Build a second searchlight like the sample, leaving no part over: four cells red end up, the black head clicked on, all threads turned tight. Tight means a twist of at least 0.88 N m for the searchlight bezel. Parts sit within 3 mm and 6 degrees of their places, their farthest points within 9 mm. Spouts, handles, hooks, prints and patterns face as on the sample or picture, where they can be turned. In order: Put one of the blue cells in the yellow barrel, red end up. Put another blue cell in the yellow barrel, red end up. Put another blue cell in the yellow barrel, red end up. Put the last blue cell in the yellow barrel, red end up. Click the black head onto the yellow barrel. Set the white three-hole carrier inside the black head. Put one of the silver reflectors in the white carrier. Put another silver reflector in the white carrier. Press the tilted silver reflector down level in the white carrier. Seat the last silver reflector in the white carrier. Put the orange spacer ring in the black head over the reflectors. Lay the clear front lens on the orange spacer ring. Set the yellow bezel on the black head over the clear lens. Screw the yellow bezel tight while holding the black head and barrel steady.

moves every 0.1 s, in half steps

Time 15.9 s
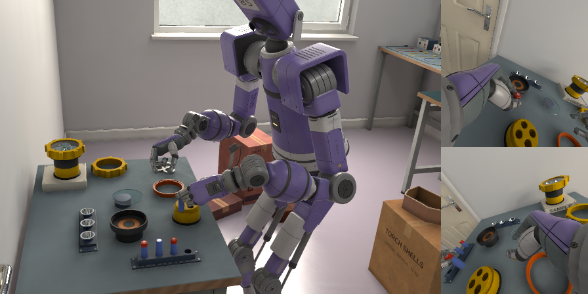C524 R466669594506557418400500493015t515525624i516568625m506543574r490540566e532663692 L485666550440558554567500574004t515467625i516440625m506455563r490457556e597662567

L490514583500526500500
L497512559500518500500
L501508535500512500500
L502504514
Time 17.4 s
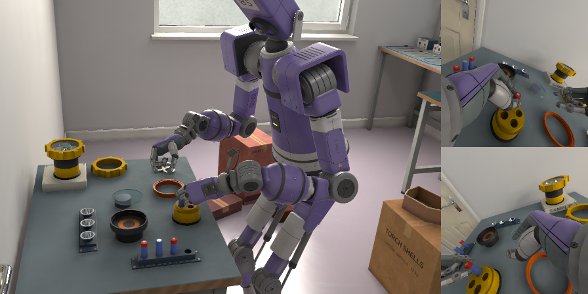C524 R466669594506557418400500493015t515525624i516568625m506543574r490540566e532663692 L484673564448557563577501563004t515467625i516440625m506455563r490457556e599662568

L500540500
L500534500
L502528499t502488496
L502518499
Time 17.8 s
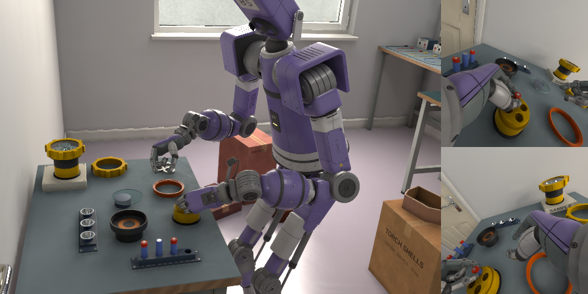C524 R465669594506557418400500493015t515525624i516568625m506543574r490540566e532663692 L484681564448557563577501563004t515467624i516440625m506455563r490457556e600661568

L500510500
hold
L500502500
hold
hold
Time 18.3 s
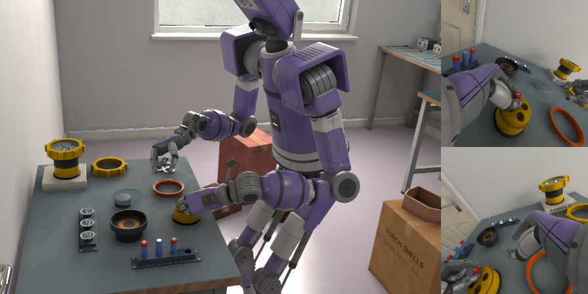C524 R466669594506557418400500493015t515525624i516568625m506543574r490540566e532663692 L484681564448557563577501564004t516467624i516440625m506455563r490457556e600661568

Lt500494498i500506498
Lt499500500i500501500
Lt500501500i500499500
Lt500502500i501499500
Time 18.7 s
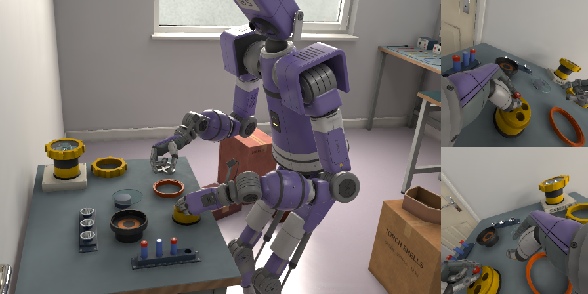C524 R465669594506557418400500493015t515525624i516568625m506543574r490540566e532663692 L484681564448557563577501564006t517467624i516438626m506455563r490457556e600661568

Lt500503500i500498500
Lt499503500i500498500
Lt499505500i500496500
Lt499505500i500497500
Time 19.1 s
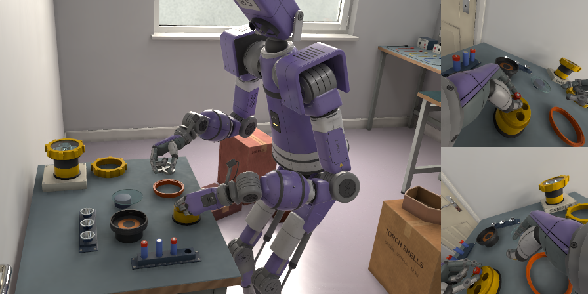C524 R466669594506557418400500493015t515525624i516568625m506543574r490540566e532663692 L484681564448557563577501564010t517470624i516435626m506455563r490457556e600661568

Lt499505500
hold
hold
L500498500t499502500
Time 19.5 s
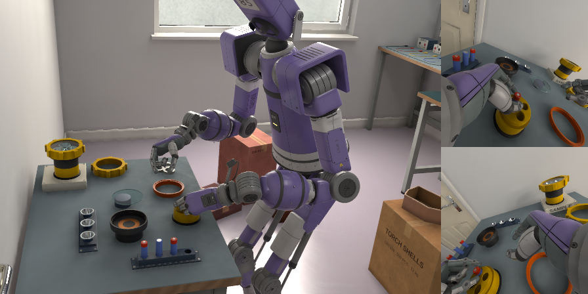C524 R466669594506557418400500493015t515525624i516568625m506543574r490540566e532663692 L484681564448557563577501564015t517474624i516433626m506455563r490457556e600661568

L500490500
L499478496500498500500t499500500e496504509
L498466486500494500500t499498500m500501505r500502505
L499458471499486496500i499500499m500502507r500503506
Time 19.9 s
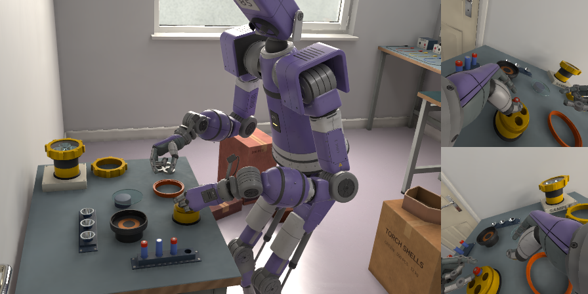C524 R466669594506557418400500493015t515525624i516568625m506543574r490540566e532663692 L484677563447557562576500565015t516474624i516433626m506455564r490458556e599662570

L496456453497478495500t499500500i499498499m500502508r500503507
L494462436496472493500i499498500m500502504r500501506
L494470421496468491500m500500503e472506487
L494480415495466489500m500500502e472504480
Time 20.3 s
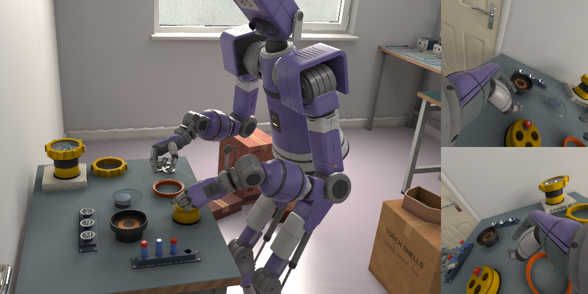C524 R465669594506557418400500493015t515525624i516568625m506543574r490540566e532663692 L483669550439562550562498578015t515474624i515431626m507458571r490460565e594664570

L494490413493464489500e465506486
L492496413493464489500m500499502r500500501e468504479
L492504413495464489500e465504478
L494510413496464491500e459504492
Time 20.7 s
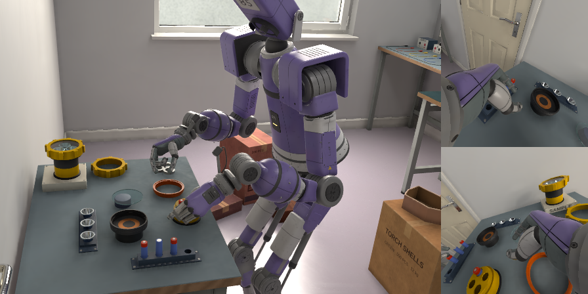C524 R466669594506557418400500493015t515525624i516568625m506543574r490540566e532663692 L481669528433569528537497593015t515474624i515431626m507457574r490460566e587664566

L494518419494466491500e461504494
L494522429494470491500e469500485
L494522444496476493500e477498483
L496516462497484495500e483498490
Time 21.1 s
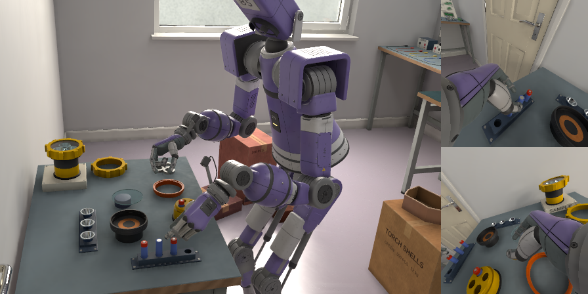C524 R465669594506557418400500493015t515525624i516568625m506543574r490540566e532663692 L480673514433573514519499598015t515474624i515431626m507457574r490460566e581665563

L499510480497490497500
L500504492
hold
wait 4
L496504501
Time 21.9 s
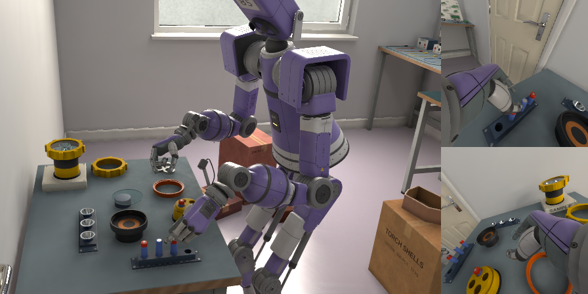C524 R466669594506557418400500493015t515525624i516568625m506543574r490540566e532663692 L480674511434574510515500599015t515474624i515431626m507457574r490460566e579665563

L490510503
L483518505
L476524504
L476526504e490500492
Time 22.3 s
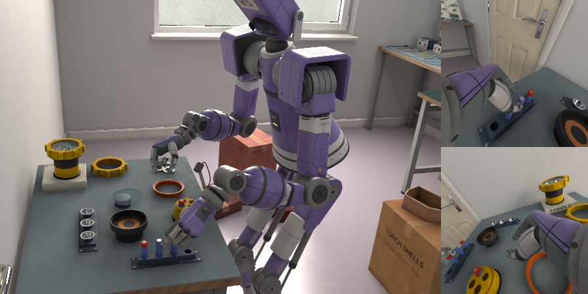C524 R466669594506557418400500493015t515525624i516568625m506543574r490540566e532663692 L477677512434574510515500599015t515474624i515431626m507457574r490460566e577665564

L478524504t500498500i500504500e499496480
L486518502t500496500i500506500e500496484
L490510503t500496500i500506500e497498495
L496504501t500496500i500506500e498500501
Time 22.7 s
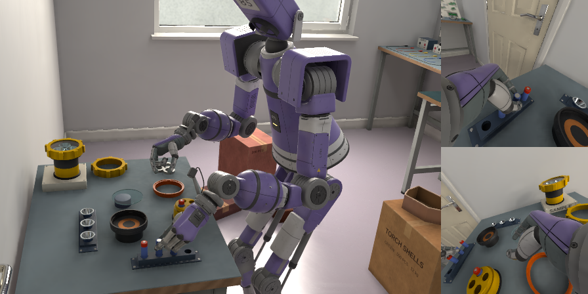C524 R466669594506557418400500493015t515525624i516568625m506543574r490540566e532663692 L473681513434574510515500599010t515471624i515436626m507457574r490460566e577664561

Lt500496500i501506500
Li501506500
Lt500501500i501504499
Lt500496499i500506498r500500499
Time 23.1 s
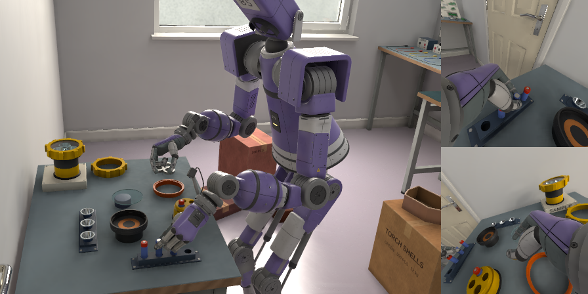C524 R466669594506557418400500493015t515525624i516568625m506543574r490540566e532663692 L473681513434574510515500599006t515470625i516440626m507457574r490460566e576664561

Lt501491497i501509496m500500497r500500497
Lt501487496i501510496
R499498496496502499500 L500492500m500500497r500500497
R500494492493502496500 L500484500i502510497m500500497r500500497
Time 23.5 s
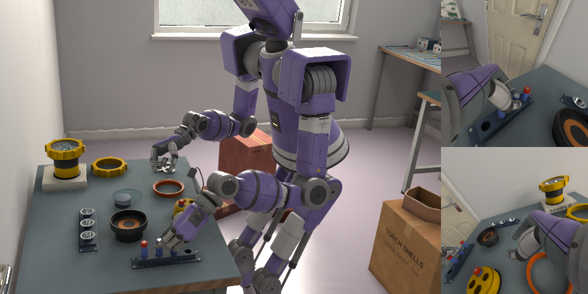C524 R465669594506557418400500493015t515525624i516568625m506543574r490540566e533663692 L473681513434574510515500599005t515469624i516441625m507456571r490460564e576664561

R500490484488502493500 L500468500i502511497m500500497
R500486477481504489500 L500454500m500500497r500500497
R499482471474506486500 L501446502504500501500
R500480467471506485500 L501448504511500501500m500500497r500499497
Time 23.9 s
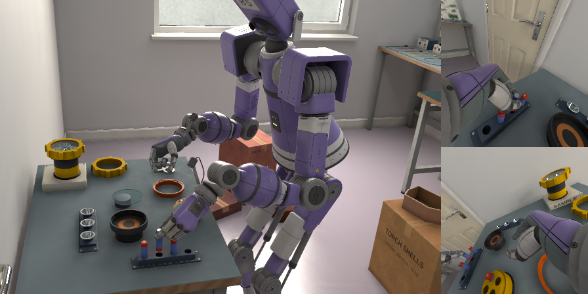C524 R466666590507547412400506495015t515525624i516568625m506543574r490540566e534664688 L473674513434574510515500599005t515468624i516441626m507456568r490460560e574664560

R499478463471506485500e496506478 L500460508517498502500
R501480463469506483500e490504486 L501476512525496502500
R501480465471504483500e490504486 L500490516532496504500t502490497m500500497r500499498
R501478463471504483500e493504481 L501496518536496505500
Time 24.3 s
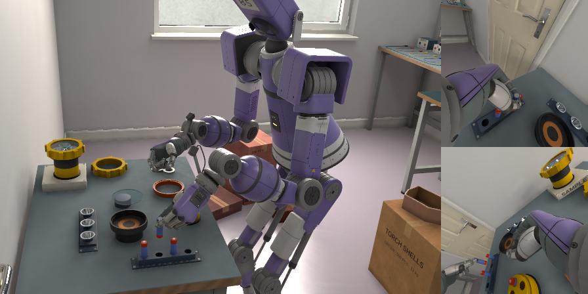C524 R466661581508523403402519496015t515525624i516568625m506543574r490540566e533665684 L473666516431570522513482598005t515468624i516441626m507456565r490459558e570664559

R501478463471506485500e496504478 L501500518538496505500e491498498
R501480463469506483500e500504475 L501502520539494506500m500499499r500499499e502494483
R503480462469506483500e508506467 L501502520538494505500e503496487
R503480462471506485500e516504459 L503502520538496505500
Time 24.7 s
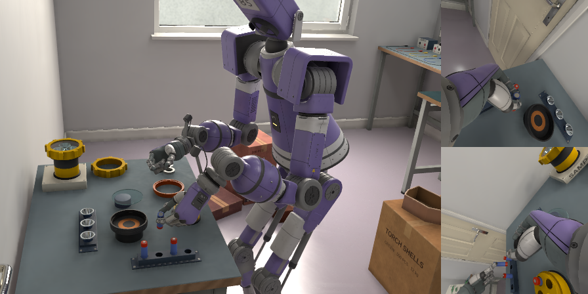C524 R466656574506504400404528495015t515525624i516568625m506543574r490540566e533666678 L473666520428560535511459591005t515468624i516441626m507456563r490458556e570663557

R501482465474504486500e518504456 L501500520539496506500e493500504
R501484471478504487500e517502461 L501502520539494506500e504498493
R501490481485504491500 L501502520538494505500e502498493
R501492487490502494500 L501502520540496504500
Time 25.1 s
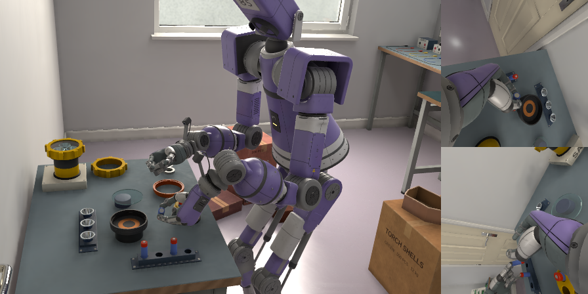C524 R466651567502484401407537492015t515525624i516568625m506543574r490540566e537667670 L473666525424543548509433574005t515468624i516441626m507455563r490457556e570663557

R500498494495500497500 L501502520538496505500e496502509
L501502520536496505500e510500497
L502502522538494505500e510502499
L502502522538494505500e513502501
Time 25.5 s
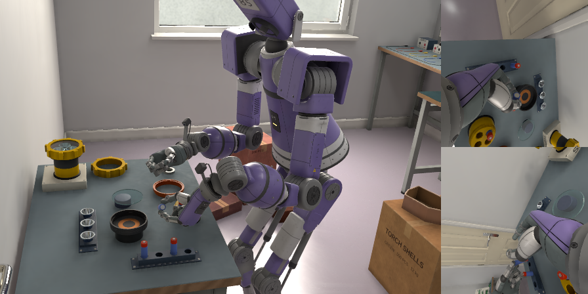C524 R466651566502482402408538492015t515525624i516568625m506543574r490540566e537667669 L473665530420525555510416553005t515468624i516441626m507455563r490457556e570663558

L502502522538496505500e515500500
L502502522539496506500e510502508
L502502522539494506500e508504514
L500504525538494505500e514502507
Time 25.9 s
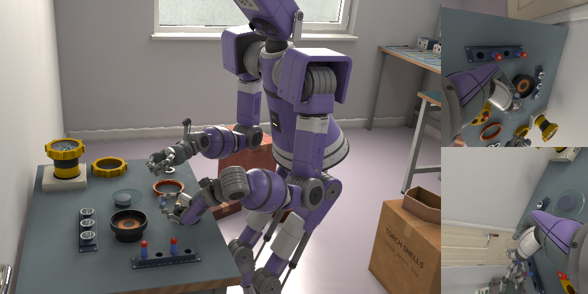C524 R466651566502482402408538492015t515525624i516568625m506543574r490540566e537667669 L473665535418507556512406530005t515468624i516441626m507455563r490457556e572664560

L500502523536496505500e519500501
L502502522538496505500e523500500
L502502524539496506500e517504510
L500502525539494506500e516504512
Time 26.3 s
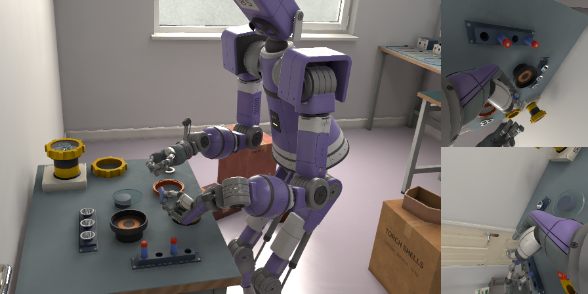C524 R466651566502482402408538492015t515525624i516568625m506543574r490540566e537667669 L473665540416487552516401500005t515468624i516441626m507455563r490457556e576664560

L500504525538494505500e518502512
L500502525538496505500e520500507
L501502527539496506500e521500509
L502502524537494507500e515504519
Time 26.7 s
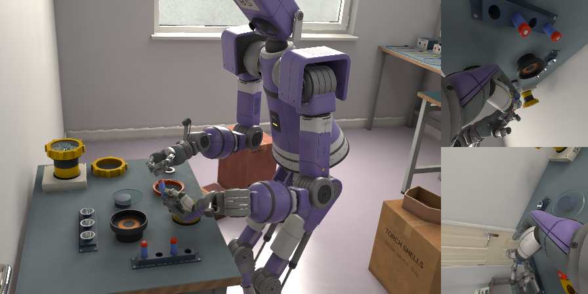C524 R466651566502482402408538492015t515525624i516568625m506543574r490540566e537667669 L473664545415469542521406473005t515468624i516441626m507455563r490457556e580664562

L501500527536494505500t503490498r500499500e517502516
L501500527538496505500e522500507
L502502522534496506500e521498503
L501502520530496505500e514502513
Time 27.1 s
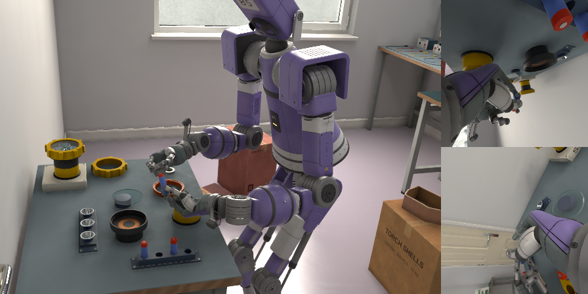C524 R466651566502482402408538492015t515525624i516568625m506543574r490540566e537667669 L473664550415456529526417451005t517469624i516441626m507455563r490457556e584665565

L500500516521498503500e507500513
L499500511513498501500e505500505
L499500502506500500500e504498499
Lt500489497e501500498
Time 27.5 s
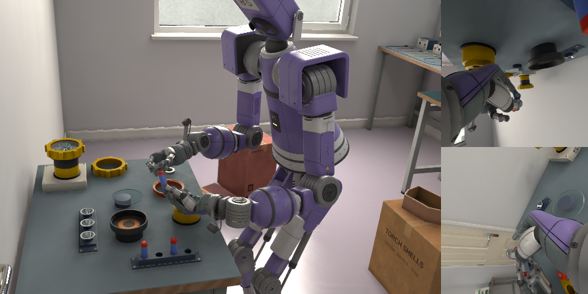C524 R466651566502482402408538492015t515525624i516568625m506543574r490540566e537667669 L473664552415453523528423442005t517469624i516441626m507455563r490456556e585665566

hold
hold
hold
hold
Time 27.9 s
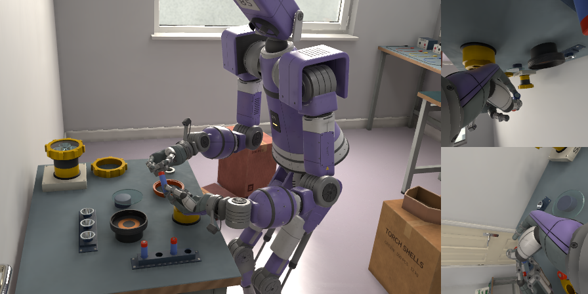C524 R466651566502482402408538492015t515525624i516568625m506543574r490540566e537667669 L473664552415452523527424442005t516469624i516441626m507455563r490456556e585665566

R501502496
R502506493502500499500
R503512487504498499500
R506516482
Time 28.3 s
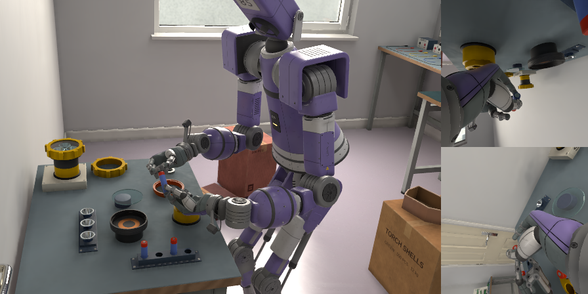C524 R467653564502484401408539492015t515525624i516568625m506543574r490540566e537667668 L473664552415452523527424442005t516469624i516441626m507455563r490456556e585665566

R508518482
R510516483t499503500i499498500
R507514486t500505500i500495500
R504508491
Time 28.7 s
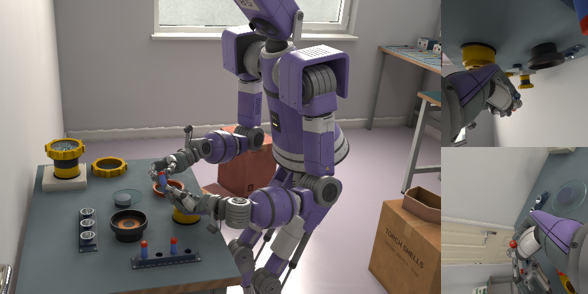C524 R468656561502484401408539492011t515529624i515565626m506543574r490540566e538667666 L473664552415452523527424442005t516469624i516441626m507455563r490456556e585665566

Rt500505500i500495500
Rt500504500i500495500
R500500500i500495500
Rt499500500i500498500
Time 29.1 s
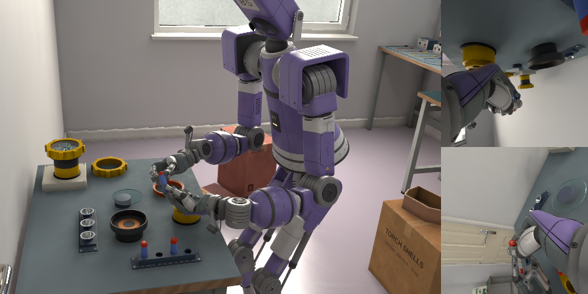C524 R468656560502484401408539492006t515532625i515561626m506543574r490540566e538667666 L473664552415452523527424442005t516468624i516441626m507455563r490456556e585665566

Rt500504498i501495498r500500499
Rt501509497i502492497m500500497r500500497
Rt501512496i502489496 Lt500492498i501509497
Ri501490497m500500497r500500497 Lt500497499i500503499
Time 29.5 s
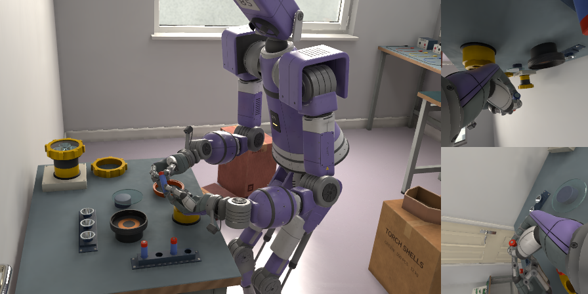C524 R468656560502484401408539492004t515532624i516560625m506544572r490540563e538667666 L473664552415452523527424442005t516469624i516441626m507455563r490456556e585665566

Rt501511497m500500497r500500497 Lt500501500i500499500
Rm500500497 Li500499500
Rm500500497r500500497 Lt501502500i500498500
Lt501503500i500498500
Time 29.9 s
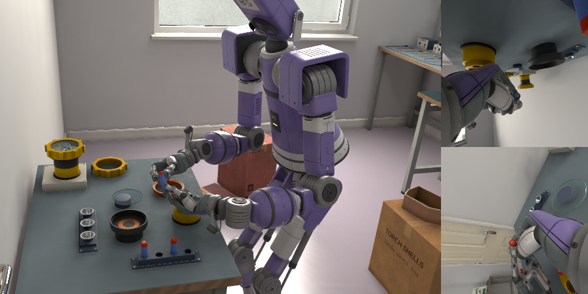C524 R468656560502484401408539492004t515533624i516560625m506544568r490540560e538667666 L473664552415452523527424442009t516471624i516439626m507455563r490456556e585665566

Rm500500497r500501497 Lt500506500i499493500m500500502r500501502
Lt499504500m500500504r500501505
Lt499501500m500501504r500501505
Rm500500497r500501498 Lm499501507r500501505
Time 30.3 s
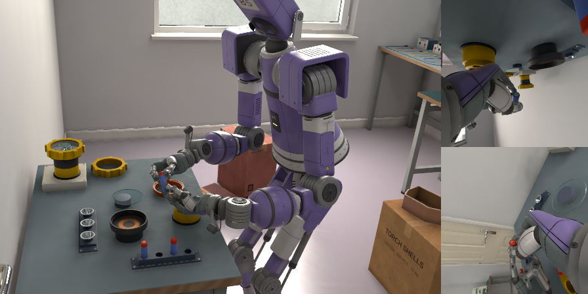C524 R468656560502484401408539492004t515533624i516560625m506544566r490541558e538667666 L473664552415452523527424442015t516474624i515432626m507456567r490458560e585665566

L502500499r500501505
R501498502 L501502498m500499504r500501504
R499496504m500501498r500501499 L503506495i500501499m500500502r500501503
R498488507504500501500 L507512486498498501500m500500502r500501502
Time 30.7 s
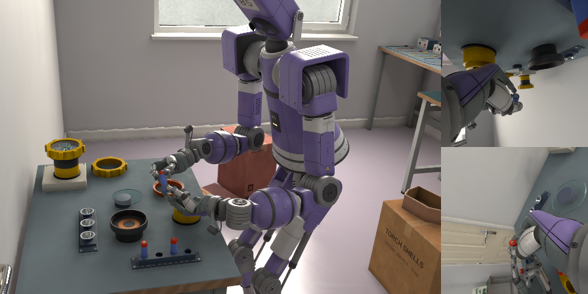C524 R468655561502484401408539492004t515533624i516560625m507544563r490543556e538667666 L474665551415452523527424442014t516474624i515432626m506456572r490459565e585665566

R498480509509500502500 L511518479494498500500
R505466513514500507500e504500499 L514518474487498497500m500500502
R512456515521502511500e499500502 L514516474480500493500t500501500i500499500
R520454515531504515500e493500506 L512510476473498491500
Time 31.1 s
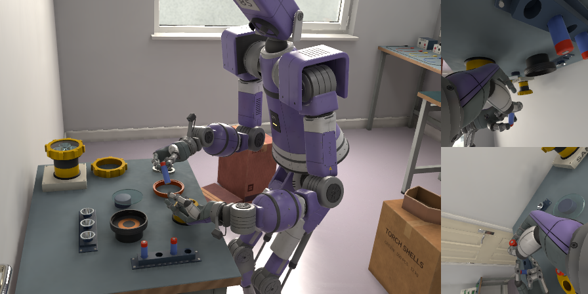C524 R470648564502497400406534497005t515533624i516560625m507545562r490543556e539667666 L476669546413458527525417451015t516474624i515432625m506456574r490460566e587664563

R526464512533504516500e483500506 L511504479466498490500
R529480509535504516500e476502512 L511502481464496489500
R531502507535502516500e471502516 L510502481464496487500
R529522507535502516500e469500523 L510500481462496489500
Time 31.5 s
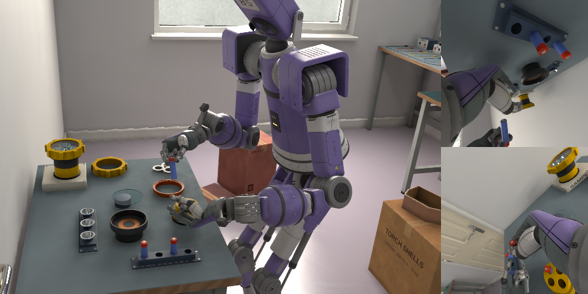C524 R476647566498523403403522507005t515533624i516560625m507545562r490543556e534667668 L478670542410474534519405475016t515475624i515432625m506456574r490460566e591661558

R529538509536502518500e466500527 L510500481462498489500
R529550515535502516500e467498533 L510500481464498489500
R528558520535504516500e466496536 L510500481464496489500
R524560523533504514500e474494534 L510500483462496489500
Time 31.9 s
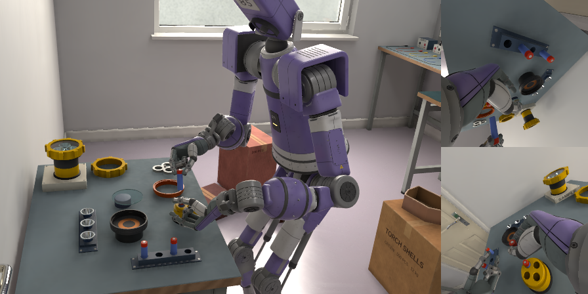C524 R481659570491546412401507514005t515533624i516560625m507545562r490543556e528666675 L481670538407491537511401502016t515475624i515432625m506456574r490460566e595659553

R520556522528502511500e492496525 L508502483462498489500
R515546517521500509500 L508500483462498489500
R511530510512500505500t503510497 L510500483464496489500
R505514505 L510500483464496489500
